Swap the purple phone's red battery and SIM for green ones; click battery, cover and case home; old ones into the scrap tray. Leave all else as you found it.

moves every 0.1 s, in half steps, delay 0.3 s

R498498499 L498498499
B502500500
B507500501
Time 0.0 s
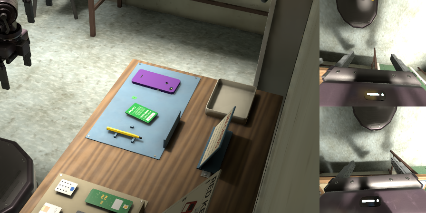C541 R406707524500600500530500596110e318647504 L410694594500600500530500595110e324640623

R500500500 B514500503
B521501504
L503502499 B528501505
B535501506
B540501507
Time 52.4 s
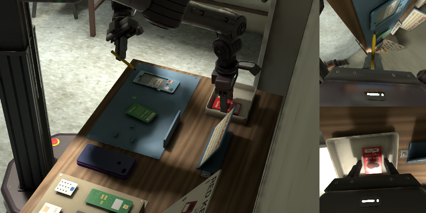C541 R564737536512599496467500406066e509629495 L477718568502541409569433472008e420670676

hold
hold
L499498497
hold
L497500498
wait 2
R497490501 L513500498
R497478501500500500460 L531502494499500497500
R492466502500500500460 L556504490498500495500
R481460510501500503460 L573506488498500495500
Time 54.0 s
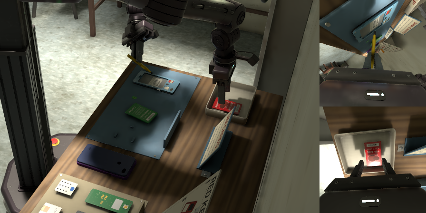C541 R559729538511599496466500406047e509625491 L493720565503539408566430473008e431676671

R407504556502504508500 L512506495
R411512553503504506500
R418516548503502506500 L500500500
R441514536502502505500
R462512522
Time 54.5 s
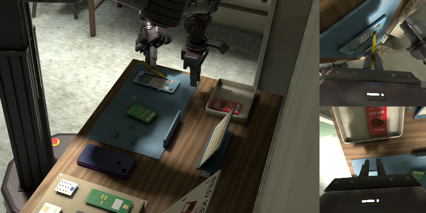C541 R536728553504600499463500407020e509627492 L503723562504539408566430473008e439679666

R481506510
hold
hold
hold
hold
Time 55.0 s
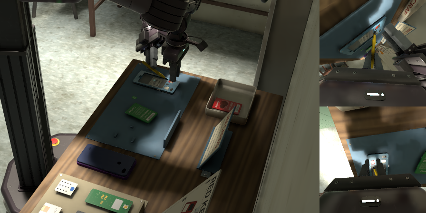C541 R522731561501600499462500408020e509631496 L503723562504539408566430473008e439679666

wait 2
L509502496
L518504492498500499500
L513506493
L504506497
L495504502
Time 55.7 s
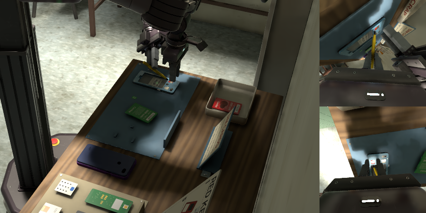C541 R522731561501600500462500408020e509631496 L505723562504539408566429473008e440679665

L489504503
L486504504
L488502505
L491498504
L495494502
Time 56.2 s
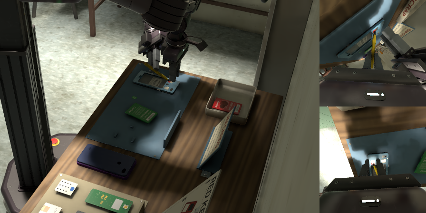C541 R522731561501600500462500408020e509631496 L505724561504538407565428474008e441680664

L496494500
hold
hold
hold
hold
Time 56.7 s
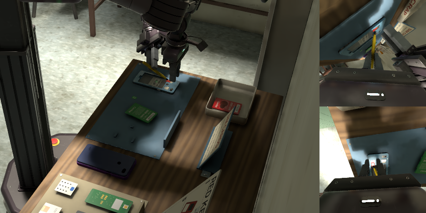C541 R522731561501600500462500408020e509631496 L503723562504538408566429473008e440679665

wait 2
R497502501
R495506502 L497500501
R489510503502500501500
R488514505 L496502500
R489514503
R492512502 L498502499
R496510500 L498502499
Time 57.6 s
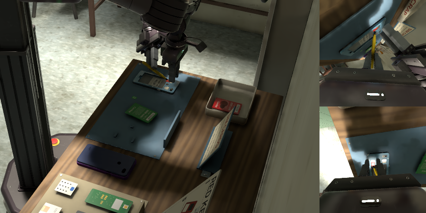C541 R521733562500600500462500408020e509632496 L503724562504538408565429473008e440679666

R497506498 L497502501
L496502500
hold
L498500499
hold
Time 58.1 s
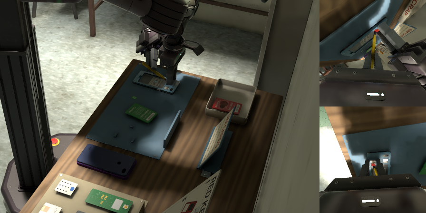C541 R520736563500600500462500408020e508634497 L503724562504538408565429474008e439679666

hold
L498500499
hold
hold
R498502499500500500497 L498500499502500501500
hold
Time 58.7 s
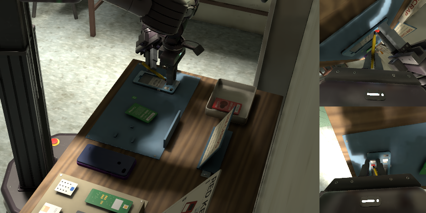C541 R520736563500600500462500408020e508634497 L503725562504538408565429474008e439679666

hold
hold
R498500499500500500496
hold
R498502499500500500497
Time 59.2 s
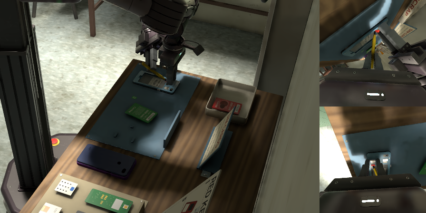C541 R520736563500600500462500408017e508634497 L503725562504539408566429473008e439679666

hold
R498502499500500500497
hold
hold
hold
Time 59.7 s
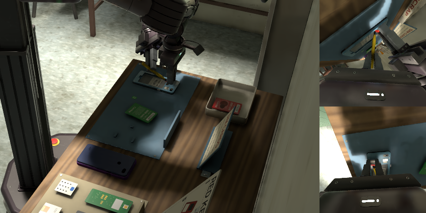C541 R520736563500600500462500408011e508634497 L503725562504539408566429473008e439679666

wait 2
L496496500
R498500499 L490492501
R498498499 L478484502
R498492499 L464478498
R504480497 L450484479
R515470494 L443494459
R539468487502498501500 L440500444
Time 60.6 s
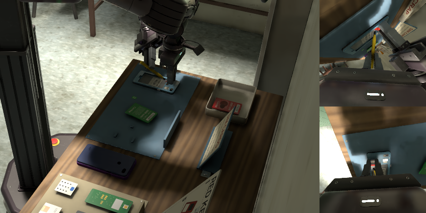C541 R520736563500600500462500408011e508634497 L501723563504539408566430473008e437679667

R563468482e505470498 L440504435e466516467
R579474478500498500500 L441506433
R590482475500496500500 L444506437
R594488475500496500500 L457504453
R594492475 L473502471
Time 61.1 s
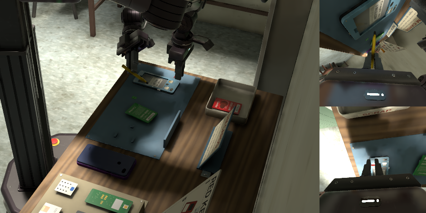C541 R528729560499600500463500407011e509629496 L486722552504539408566430473008e428680664

R590500475499498497500 L485500485
R583508478499496497500
R559522485 L497500501
R535536490
R515540494
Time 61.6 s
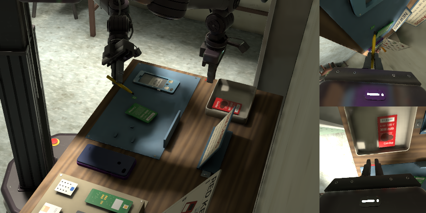C541 R553726553499600500465500406011e511626501 L476723540504539408566430473008e423682658

R504534497
R497522498
R497510501500500500509
hold
hold
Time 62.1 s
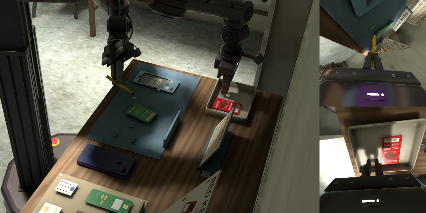C541 R563735551500600500466500406011e512631510 L476723540504539408566430473008e423682658

hold
hold
hold
hold
hold
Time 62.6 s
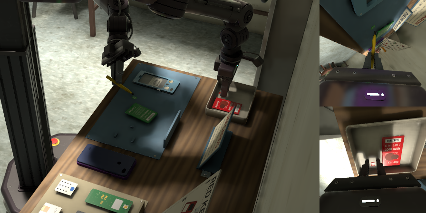C541 R563737551499600500466500406020e511632511 L476723540504539408566430473008e423682658

hold
L501504498500502500500
L502508497498506499500
L505510496498508499500
L505510496500506500500
L501510498
L498510499
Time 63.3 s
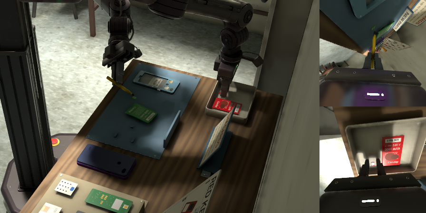C541 R563737551499600500466500406020e511632511 L477724540502538408565429472008e425682658

L495508502
L489508503
R498490499 L481506505502496501500
R496480500 L470506508503494504500
R489464499 L465506510503494504500
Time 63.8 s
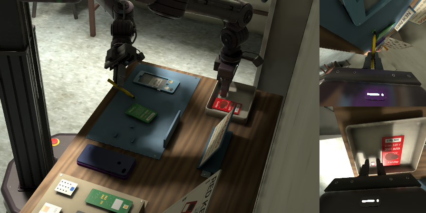C541 R563736551500600500466500406020e511632511 L477726540500538407563428471008e427683657

R478456499 L463506509503496504500
R454458497 L463506509503496504500
R429468497e492476441 L463504509502494505500
R412480494 L465504510503494504500
R400488495 L467506509503494504500
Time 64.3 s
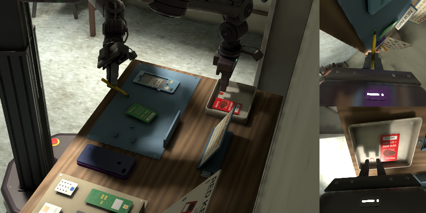C541 R561730551500600500466500406020e512628506 L472726541504537407564428474008e420681660

R395494496 L476506507
R396498497 L482504504
R396500497 L487498502
R396500497500500500500e485504469 L494490503
R395502496e487506474 L499484506
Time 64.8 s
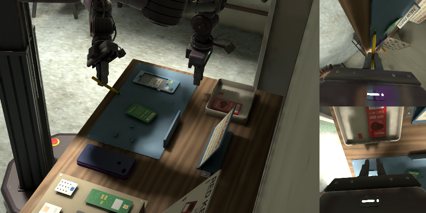C541 R537725550500600500466500406020e508625489 L465726543509537408565428477008e412677663

R396504497e488510480 L506482515
R397508495 L521480539
R397510495 L537478564
R396514497 L546480581500502500500e524478548
R398516498 L550482590500504500500e528474548
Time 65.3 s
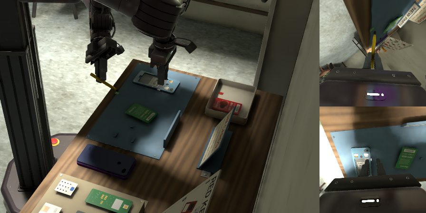C541 R509725549500600500466500406020e504627481 L464723545508538408567429476008e412676665

R403520496 L551482593498504499500
R412524497 L554482592498504499500
R433522497 L552484591
R460516498 L549484585500502500500
R480508498 L536488563500502500500
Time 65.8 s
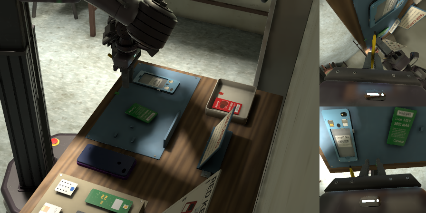C541 R482730548500600500466500406020e502635481 L477718567506538408566429475008e418668678

L523492540500502500500
L511496518
hold
hold
hold
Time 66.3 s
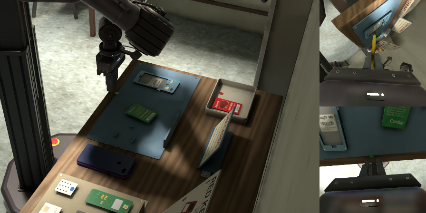C541 R472733547500600500466500406020e501640483 L488715587504538408566429474008e425661687

hold
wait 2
R500504500
R500510500
R500516500500502500500
R502518501
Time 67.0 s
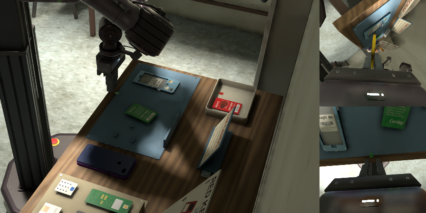C541 R472733547500600500466500406020e501640483 L489715587504538408566429474008e425661687

R502516501e501502503
R499512502e502502501
R500504500e502498501
R501500498
hold
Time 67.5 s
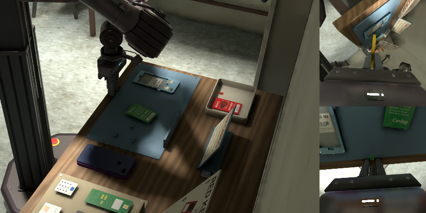C541 R473738548500600500466500406020e500642484 L489715587504538408566429474008e425661687

hold
R498500499501500498497
hold
R498500499500500500496
hold
hold
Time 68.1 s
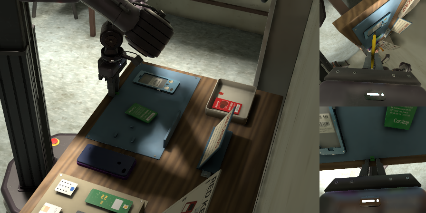C541 R473738548500600500466500406020e500642484 L489715587504538408566429474008e425661687

R498498499500500500497
hold
R498500499500500500497
R498500499
hold
